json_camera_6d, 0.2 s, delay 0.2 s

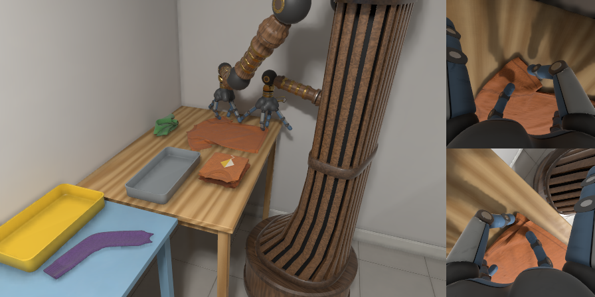R 242 -130 1856, -2 88 47, -42 42 -80, 42, tips 0 -31 179, 144 0 160, 0 31 179, -146 0 157. L 5 -201 1981, -2 88 47, 78 -28 56, 46, tips 0 33 179, 143 0 160, 0 -33 179, -146 0 158. Base. Camera 1580, 2 -88 -47
{"right": {"position": [0.242, -0.130, 1.856], "rotation": [0.906, 0.211, -0.366, -0.423, 0.417, -0.805], "gripper": 0.042, "thumb": [0.000, -0.031, 0.179], "index": [0.144, 0.000, 0.160], "middle": [0.000, 0.031, 0.179], "ring": [-0.146, 0.000, 0.157]}, "left": {"position": [0.005, -0.201, 1.981], "rotation": [-0.621, -0.376, 0.688, 0.784, -0.277, 0.556], "gripper": 0.046, "thumb": [0.000, 0.033, 0.179], "index": [0.143, 0.000, 0.160], "middle": [0.000, -0.033, 0.179], "ring": [-0.146, 0.000, 0.158]}, "base": [0.000, 0.000, 0.000]}

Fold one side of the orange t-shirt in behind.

{"right": {"position": [0.242, -0.122, 1.860], "rotation": [0.906, 0.212, -0.366, -0.423, 0.417, -0.805], "gripper": 0.042, "thumb": [0.000, -0.031, 0.179], "index": [0.147, 0.000, 0.156], "middle": [0.000, 0.031, 0.179], "ring": [-0.146, 0.000, 0.157]}, "left": {"position": [0.004, -0.193, 1.985], "rotation": [-0.621, -0.377, 0.687, 0.783, -0.278, 0.556], "gripper": 0.046, "thumb": [0.000, 0.033, 0.179], "index": [0.146, 0.000, 0.157], "middle": [0.000, -0.033, 0.178], "ring": [-0.147, 0.000, 0.158]}, "base": [0.000, 0.000, 0.000]}
